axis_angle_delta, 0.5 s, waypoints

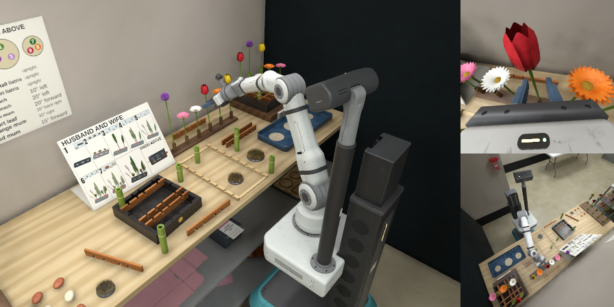R 770 -123 163, 78 22 -58, 27 -96 0, 35. Base. Camera -425 988 1034, 56 -59 -58, -74 -67 -2

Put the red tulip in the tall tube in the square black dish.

position: 0.0 0.0 0.0; rotation: 0.04 -0.90 -0.44 0.1; gripper: 0.0
base: 0.0 0.0 0.0
